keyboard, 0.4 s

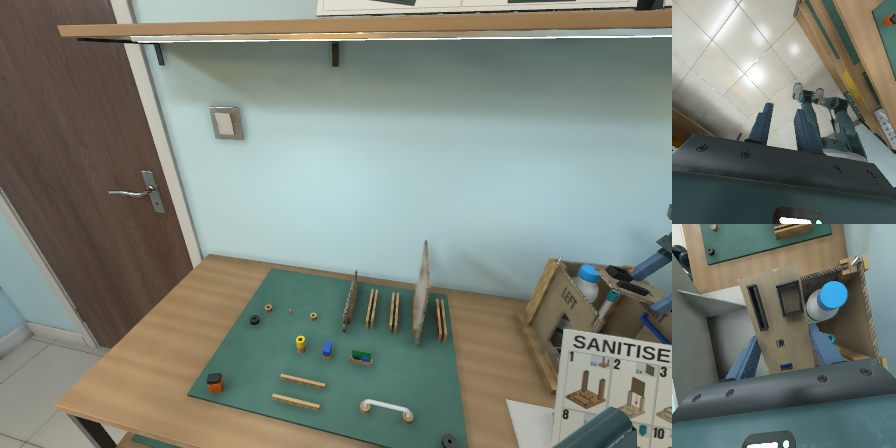R 573 376 401, -44 89 9, 19 0 98, 65. L -433 245 22, 0 100 0, 91 0 41, 31. Base. Head -24 30. Camera 622, 0 50 87, 100 0 0

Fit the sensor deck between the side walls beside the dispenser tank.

R> a1 f14 x3
